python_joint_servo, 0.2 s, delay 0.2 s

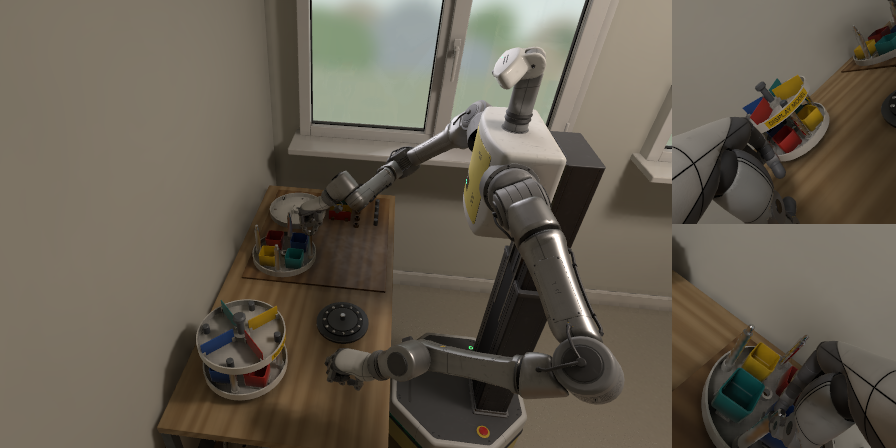R joints 33 35 -56 107 11 -77 67, 627 -129 138, 4 0 -100, 100 1 4, 0, tips 17 40 133, 18 59 135, 7 48 68, -11 47 60. L joints -27 74 -13 121 26 -19 36, 439 477 151, 20 -5 -98, -94 27 -21, 12, tips 16 -31 122, 18 -72 124, 7 -47 80, -11 -43 71. Torso joints 807. Base. Camera 394 1145 1129, 9 -80 -59, -99 -12 2
right.servo_j([0.580, 0.602, -0.970, 1.875, 0.186, -1.352, 1.174])
right.gripper.move(0.000)
right.move_thumb(0.017, 0.040, 0.133)
right.move_index(0.018, 0.059, 0.135)
right.move_middle(0.007, 0.048, 0.068)
right.move_ring(-0.011, 0.047, 0.060)
left.servo_j([-0.469, 1.287, -0.226, 2.105, 0.459, -0.336, 0.632])
left.gripper.move(0.012)
left.move_thumb(0.016, -0.031, 0.122)
left.move_index(0.018, -0.072, 0.124)
left.move_middle(0.007, -0.047, 0.080)
left.move_ring(-0.011, -0.043, 0.071)
torso.move(0.807)
base.move(0.000, 0.000, 0.000)

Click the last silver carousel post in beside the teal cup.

right.servo_j([0.555, 0.585, -0.987, 1.812, 0.161, -1.294, 1.176])
right.move_thumb(0.021, 0.073, 0.118)
right.move_index(0.025, 0.025, 0.116)
right.move_middle(0.007, 0.048, 0.067)
right.move_ring(-0.011, 0.046, 0.060)
left.servo_j([-0.454, 1.291, -0.235, 2.103, 0.466, -0.343, 0.633])
left.move_thumb(0.016, -0.030, 0.122)
left.move_middle(0.006, -0.048, 0.080)
torso.move(0.805)
